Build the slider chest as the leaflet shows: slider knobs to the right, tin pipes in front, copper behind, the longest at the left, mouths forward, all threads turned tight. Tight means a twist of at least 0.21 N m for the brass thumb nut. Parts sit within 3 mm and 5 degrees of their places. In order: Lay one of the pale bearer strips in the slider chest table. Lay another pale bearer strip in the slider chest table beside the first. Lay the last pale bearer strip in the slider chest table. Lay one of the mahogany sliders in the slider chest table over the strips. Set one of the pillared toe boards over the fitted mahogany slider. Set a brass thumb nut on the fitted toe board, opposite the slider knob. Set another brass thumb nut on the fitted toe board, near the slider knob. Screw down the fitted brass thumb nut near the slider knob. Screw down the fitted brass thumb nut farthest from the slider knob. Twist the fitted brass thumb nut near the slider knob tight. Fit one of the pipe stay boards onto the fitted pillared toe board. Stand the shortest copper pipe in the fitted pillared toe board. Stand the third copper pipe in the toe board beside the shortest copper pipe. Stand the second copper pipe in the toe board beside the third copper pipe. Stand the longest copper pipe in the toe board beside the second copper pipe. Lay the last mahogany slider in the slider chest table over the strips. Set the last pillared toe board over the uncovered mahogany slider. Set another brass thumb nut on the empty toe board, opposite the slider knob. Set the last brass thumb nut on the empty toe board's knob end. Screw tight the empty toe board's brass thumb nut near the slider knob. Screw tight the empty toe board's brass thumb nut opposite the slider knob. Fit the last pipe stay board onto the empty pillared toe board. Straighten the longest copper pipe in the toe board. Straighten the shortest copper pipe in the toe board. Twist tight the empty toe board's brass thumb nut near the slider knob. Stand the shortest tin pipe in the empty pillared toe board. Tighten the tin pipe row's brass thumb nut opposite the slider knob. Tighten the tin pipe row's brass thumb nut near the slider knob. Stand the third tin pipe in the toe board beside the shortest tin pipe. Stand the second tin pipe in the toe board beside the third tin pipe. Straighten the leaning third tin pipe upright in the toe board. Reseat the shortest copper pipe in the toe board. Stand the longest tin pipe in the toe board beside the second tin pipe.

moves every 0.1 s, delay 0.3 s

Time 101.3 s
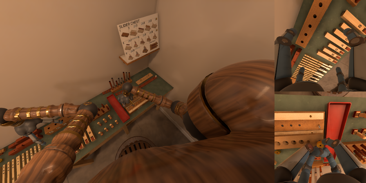C557 R465714350483599503402483514000t500519653i520501683m500527679r479500683e573661311 L320685283500600500591500541195t500610679i610500679m500390679r390500679e420635297 E475556

hold
hold
Rt500500501i507500500r496500500
Ri508500500r494500500
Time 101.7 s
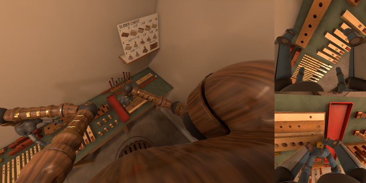C557 R465717350483599503402483514000t500519653i520501683m500527679r479500683e573661310 L320685283500600500591500541195t500610679i610500679m500390679r390500679e420635297 E475556

Ri508500500r492500500
Ri506500500
Ri503499499r497500499
Ri501499498r498500498
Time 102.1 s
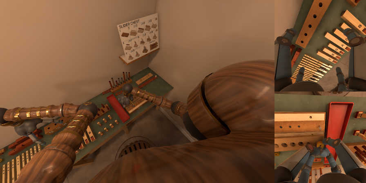C557 R465717350483599503402483514000t500519654i524501682m500527679r477500683e573661310 L320685284500600500591500541195t500610679i610500679m500390679r390500679e420635297 E475556

Ri501499498r498500498
Ri501500498r499500498
hold
hold
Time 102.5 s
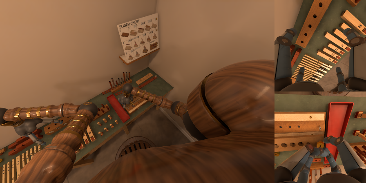C557 R465717350483599503402483514000t500519654i529500682m500527679r472500682e574661310 L320685283500600500591500541195t500610679i610500679m500390679r390500679e420635297 E475556

Rr500500499
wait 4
R501500500
hold
hold
R501499499
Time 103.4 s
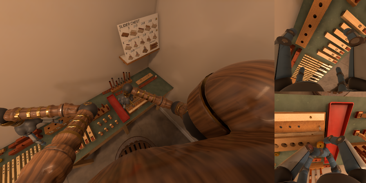C557 R465717350483599503402483514000t500519654i530500679m500527679r471500679e573661310 L320685283500600500591500541195t500610679i610500679m500390679r390500679e420635297 E475556

hold
R501493499t500461523i496500500m500499500r503500500
R500483500t500455524i498500500m500501500r501500500
R500477506
R499477517500500499500t500482506
R501483529499500498500
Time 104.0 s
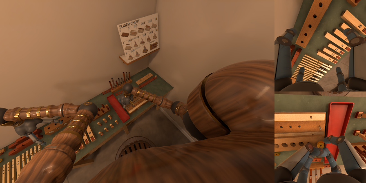C557 R465716350483598503402483514000t500513659i529500679m500527679r471500679e574661310 L320685283500600500591500541195t500610679i610500679m500390679r390500679e420635297 E475556

R505494539499500497500t500498500
R513503546500501496500t500496502
R519508548500500497500
R524512544500500497500t500499501
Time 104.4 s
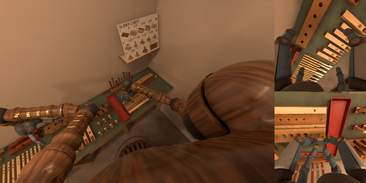C557 R465707358484599502402484514032t500476677i527500679m500528679r472500679e571658318 L320685284500600500591500541195t500610679i610500679m500390679r390500679e420635297 E475556

R528514540501500497500e506486516
R530516538501500496500
R532516538500500496500
R532517537500499497500
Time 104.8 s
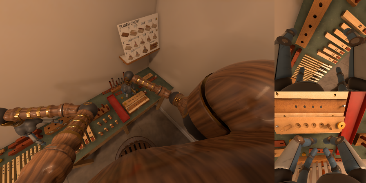C557 R473711377490600500402490515036t500472679i528500679m500528679r472500679e571651326 L320685283500600500591500541195t500610679i610500679m500390679r390500679e420635296 E475556

R531518535501499497500
R527519531501500496500
R521522524
R514519516501500498500e495494508
